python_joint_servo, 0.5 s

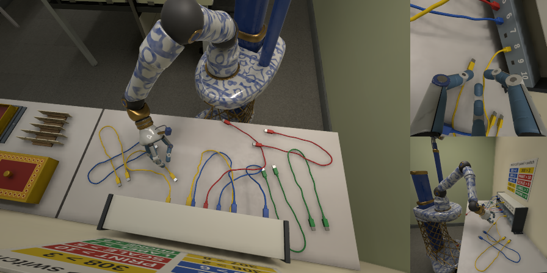R joints -14 46 -37 114 95 68 -74, 560 44 881, 39 63 -67, 92 -31 25, 23, tips 0 -19 146, 17 10 147, -17 10 147. Torso joints 526. Base. Camera 629 330 1566, -32 -28 -90, -56 83 -5
arm.servo_j([-0.249, 0.808, -0.650, 1.997, 1.660, 1.193, -1.294])
arm.gripper.move(0.023)
arm.move_thumb(0.000, -0.019, 0.146)
arm.move_index(0.017, 0.010, 0.147)
arm.move_middle(-0.017, 0.010, 0.147)
torso.move(0.526)
base.move(0.000, 0.000, 0.000)

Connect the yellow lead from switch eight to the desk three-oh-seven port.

arm.servo_j([-0.226, 0.911, -0.605, 1.927, 1.680, 1.200, -1.538])
arm.move_thumb(0.000, -0.020, 0.146)
arm.move_middle(-0.018, 0.010, 0.147)
